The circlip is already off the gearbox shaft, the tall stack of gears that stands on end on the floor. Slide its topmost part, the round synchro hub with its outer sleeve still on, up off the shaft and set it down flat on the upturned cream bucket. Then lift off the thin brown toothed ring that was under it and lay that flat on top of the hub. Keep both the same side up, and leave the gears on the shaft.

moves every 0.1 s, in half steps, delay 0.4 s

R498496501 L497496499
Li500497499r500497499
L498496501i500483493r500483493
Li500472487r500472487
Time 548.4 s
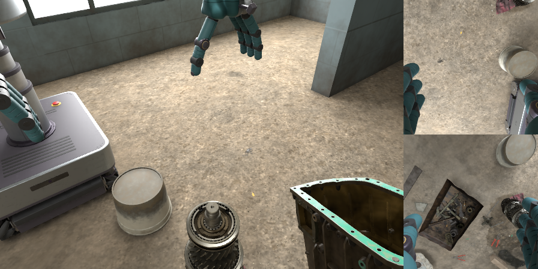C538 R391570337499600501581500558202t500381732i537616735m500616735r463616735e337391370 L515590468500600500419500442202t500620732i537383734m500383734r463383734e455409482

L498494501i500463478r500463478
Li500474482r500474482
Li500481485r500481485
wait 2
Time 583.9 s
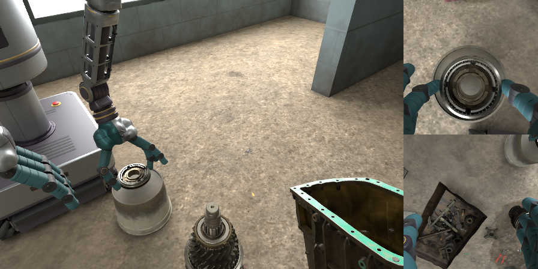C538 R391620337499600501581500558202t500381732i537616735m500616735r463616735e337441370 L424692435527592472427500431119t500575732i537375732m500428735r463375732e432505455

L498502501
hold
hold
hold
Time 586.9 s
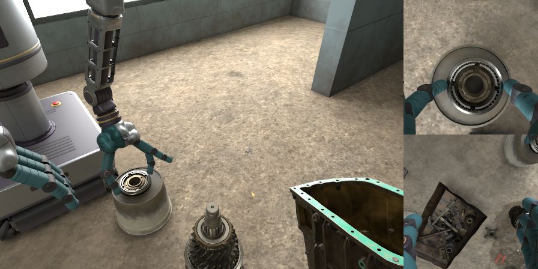C538 R391620337499600501581500558202t500381732i537616735m500616735r463616735e337441370 L425692434526592471427499431108t500582734i537356723m500445734r463352719e434503455

L536398454m500501500e509396477
L543402449e501398477
L548408443
L552412438
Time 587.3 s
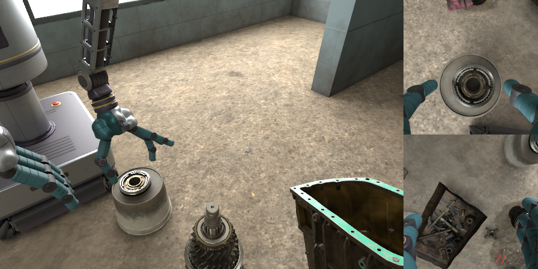C538 R391620337499600501581500558202t500381732i537616735m500616735r463616735e337441370 L427673431527592471427500431140t500585732i537334705m500417734r463336706e438484451

L554416437
L552416433
L552416433
L553416435
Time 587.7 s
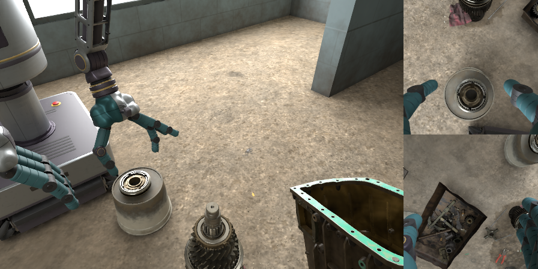C538 R391620337499600501581500558202t500381732i537616735m500616735r463616735e337441370 L436654421527592472427500431139t500585732i537335706m500417734r463336706e438463448

L554416434e471426479
L554418434e467432476
L555422431e464440476
L556424430
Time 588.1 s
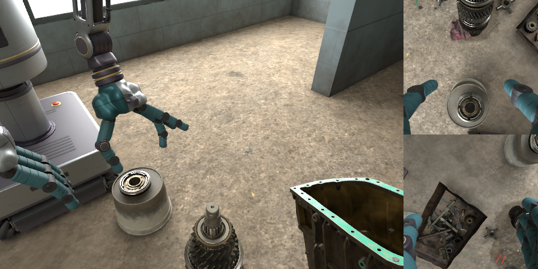C538 R391620337499600501581500558202t500381732i537616735m500616735r463616735e337441370 L446640409526592472427499431139t500585732i537336706m500417734r463336706e436449446

L560430428
L562436424
L566446419
L566456416
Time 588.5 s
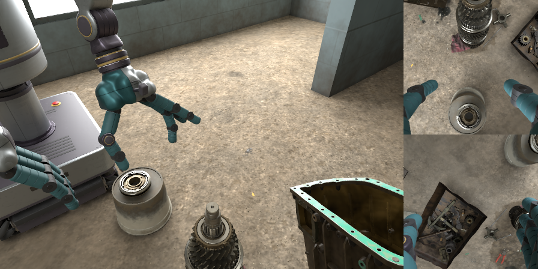C538 R391620337499600501581500558202t500381732i537616735m500616735r463616735e337441370 L459622394526592471427499431139t500585732i537336706m500417734r463336706e429432442

L568470415
L570482414
L570490411
L570496411
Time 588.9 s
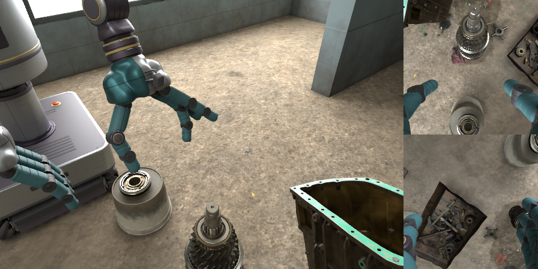C538 R391620337499600501581500558202t500381732i537616735m500616735r463616735e337441370 L472611378525593472427499431139t500585732i537336706m500417734r463336706e423427437

L571512416
L565530422
L549554440
L532568461
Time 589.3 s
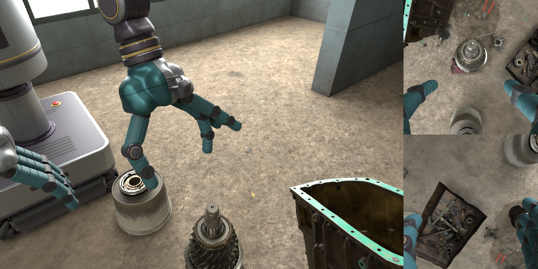C538 R391620337499600501581500558202t500381732i537616735m500616735r463616735e337441370 L486608360524593472427499431139t500585732i537336706m500417734r463336706e417438428

L514564485
L505546497
L501520502
hold
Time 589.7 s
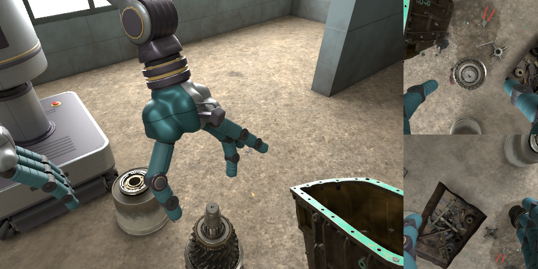C538 R391620337500600500581500558202t500381732i537616735m500616735r463616735e337441370 L498616345524594474427499431139t500585732i537336706m500417734r463336706e416461424

L499498503498500497500
L498498504
L498502504t500497500m500504500
L498512504t500492500m500509500
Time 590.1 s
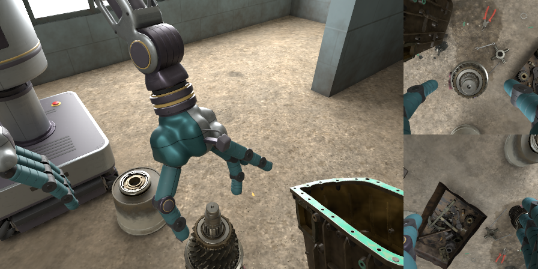C538 R391620337499600501581500558202t500381732i537616735m500616735r463616735e337441370 L499624344526593472427499432139t500585732i537336706m500417734r463336706e416468424

L499528506t500488500m500513500
L500552507m500512500
L500566507499500498500t500493500m500506500
L497566507t500495500m500504500
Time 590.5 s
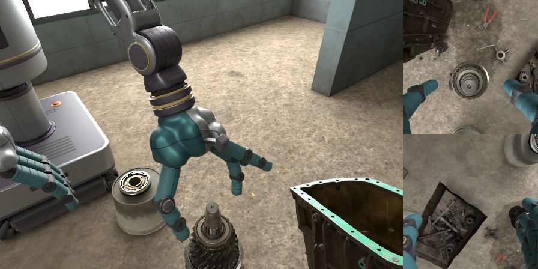C538 R391620337499600501581500558202t500381732i537616735m500616735r463616735e337441370 L500625344526592472427500432136t500584732i537336706m500419734r463336706e416469424

L499552503t500501500m500501500
L500534500t500498500i500502502m500512500r500503503
L498524501i500501500m500501500r500500501
L498510501t500495500m500505500
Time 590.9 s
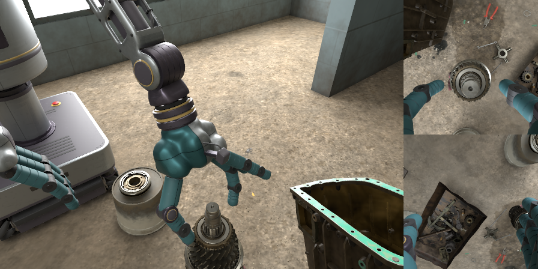C538 R391620337499600501581500558202t500381732i537616735m500616735r463616735e337441370 L500637345526593473427500432114t500574732i537336706m500432734r463336706e415483426

Lt500497500i500498498m500495500r500499499
Lm500497500
Li500494494
Li500495495
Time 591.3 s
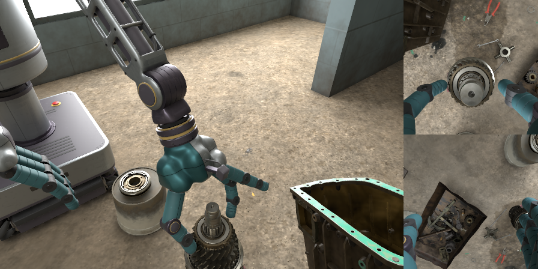C538 R391620337499600501581500558202t500381732i537616735m500616735r463616735e337441370 L500644345526592472427500432106t500572732i537339709m500437734r463337707e414492428

hold
L497494502i500496496
L496494505i500496496
hold
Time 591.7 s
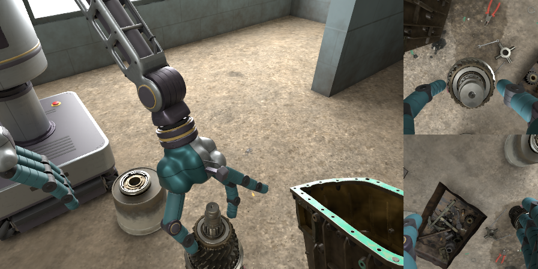C538 R391620337499600501581500558202t500381732i537616735m500616735r463616735e337441370 L500645345527592472427500432107t500570732i537340710m500435734r463336707e415491428

Li500496496
L498494501i500496496
Li500496496
L498494501i500496496
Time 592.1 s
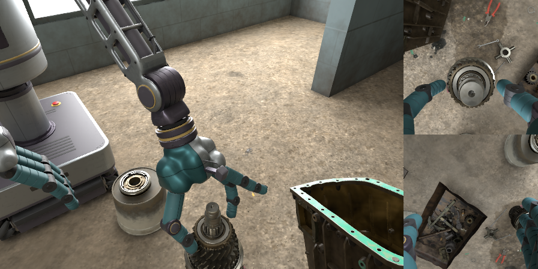C538 R391620337499600501581500558202t500381732i537616735m500616735r463616735e337441370 L500645345527592472427500432107t500570732i537342712m500434734r463336707e415490428

L499492498i500496496
L498492497i500496496
Li500496497
Li500495496
L499494503499498498500
Li500494494
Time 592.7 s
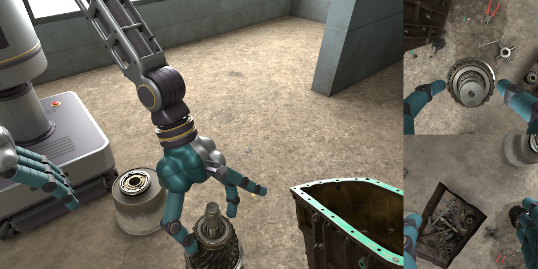C538 R391620337499600501581500558202t500381732i537616735m500616735r463616735e337441370 L500644345527592472427500432107t500570732i537346715m500434734r463336707e414491428

L498494501i500494494
Li500494494
Lt500495500i500492493m500505500
hold
